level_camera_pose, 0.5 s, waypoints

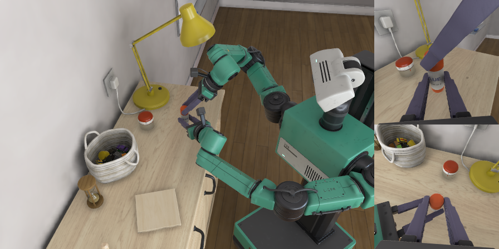R -39 772 867, -64 77 4, 5 0 100, 29. L -43 827 868, -43 34 84, 89 0 45, 28. Camera 1717, -3 70 71, 100 4 0
R490693467436577504505500600029 L489707467457534584589500545028

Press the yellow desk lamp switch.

R490693467436577503505500600050 L489707467457534584589500545018
